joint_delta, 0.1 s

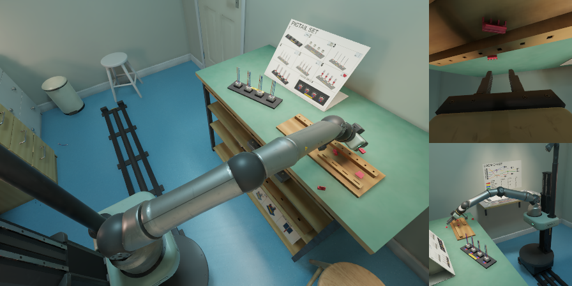R joints 15 65 29 46 -62 28 -137, 918 -100 60, 77 -19 -61, 24 97 0, 36. Torso joints 378. Base. Camera 223 -286 697, 26 58 -77, 87 -49 -8

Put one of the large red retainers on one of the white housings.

R499499499501499500502500 B500480500
